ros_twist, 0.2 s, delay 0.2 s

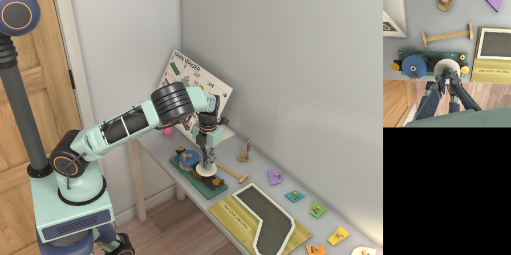R 489 67 106, 0 0 -100, 53 -85 0, 10. Base. Camera 23 -921 1176, 29 72 -63, 93 -38 0

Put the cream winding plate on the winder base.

twist: {linear: {x: 0.001, y: 0.001, z: -0.016}, angular: {x: 0.01, y: 0.00, z: -0.61}}
gripper: {position: 0.000}
cmd_vel: {linear: {x: 0.000, y: 0.000}, angular: {z: 0.00}}
